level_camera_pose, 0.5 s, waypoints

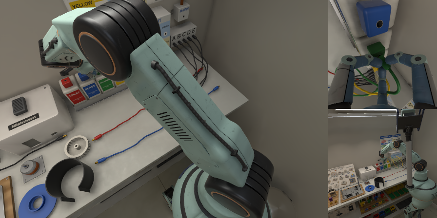R -308 507 555, 8 76 65, 0 -65 76, 11, tips 0 -9 128, 14 7 133, -13 8 132. Base. Head -32 58. Camera 695, 0 85 53, 100 0 0
R423627389508576565500435576011t500500500i500500500m500500500 B500500500 E500500

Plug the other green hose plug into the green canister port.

R423628389508576564499436576020t500495501i504501500m495503500 E502497
